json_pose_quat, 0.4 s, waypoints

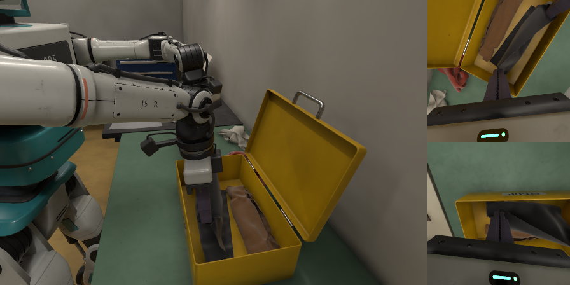R 518 -191 116, 11 3 -99, -6 100 2, 2. L 519 17 160, 19 -4 -98, -67 -74 -10, 2. Base. Camera 521 -600 511, 2 89 -46, 100 -1 3
{"right": {"position": [0.518, -0.191, 0.116], "rotation": [0.057, -0.027, 0.998, 0.012], "gripper": 0.002}, "left": {"position": [0.519, 0.017, 0.160], "rotation": [0.014, -0.927, 0.362, -0.095], "gripper": 0.002}, "base": [0.000, 0.000, 0.000]}

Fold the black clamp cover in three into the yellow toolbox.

{"right": {"position": [0.518, -0.190, 0.112], "rotation": [0.054, -0.016, 0.998, 0.010], "gripper": 0.000}, "left": {"position": [0.524, 0.018, 0.155], "rotation": [0.014, -0.927, 0.361, -0.096], "gripper": 0.000}}
